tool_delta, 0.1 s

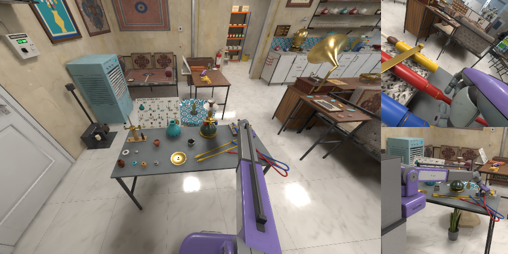R 507 813 805, -3 99 15, 99 1 10, 6, tips 18 30 104, 18 66 105, 6 36 86, -9 31 78, -18 32 70. Base. Camera 858, 0 65 76, 100 0 0

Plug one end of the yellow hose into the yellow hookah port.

R500497477500500500499t500501500i499500500m500500500r500500500l501500500 B500500500
